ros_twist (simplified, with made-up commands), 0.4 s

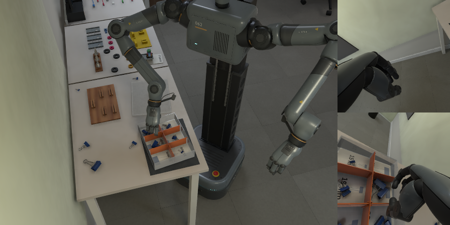R 445 -123 96, 0 -9 -100, 91 40 -4, 10, tips 17 28 107, 26 65 109, 6 44 75, -13 40 67. L 462 470 261, -1 -1 -100, -96 28 1, 15, tips 17 -31 123, 25 -63 125, 6 -63 125, -13 -41 67. Base. Camera 1275 521 1383, -56 -37 -74, -53 85 -3

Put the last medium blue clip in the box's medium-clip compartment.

right_twist: {linear: {x: 0.102, y: -0.132, z: -0.010}, angular: {x: 0.12, y: 0.03, z: 1.09}}
right_gripper: {position: 0.010}
right_thumb: {thumb_x: 0.000, thumb_y: 0.000, thumb_z: 0.000}
right_index: {index_x: 0.000, index_y: 0.000, index_z: 0.000}
right_middle: {middle_x: 0.000, middle_y: 0.000, middle_z: 0.000}
right_ring: {ring_x: 0.000, ring_y: 0.000, ring_z: 0.000}
left_twist: {linear: {x: 0.000, y: 0.000, z: 0.000}, angular: {x: 0.00, y: 0.00, z: 0.00}}
left_gripper: {position: 0.015}
left_thumb: {thumb_x: 0.000, thumb_y: 0.000, thumb_z: 0.000}
left_index: {index_x: 0.000, index_y: 0.000, index_z: 0.000}
left_middle: {middle_x: 0.000, middle_y: 0.000, middle_z: 0.000}
left_ring: {ring_x: 0.000, ring_y: 0.000, ring_z: 0.000}
cmd_vel: {linear: {x: 0.000, y: 0.000}, angular: {z: 0.000}}
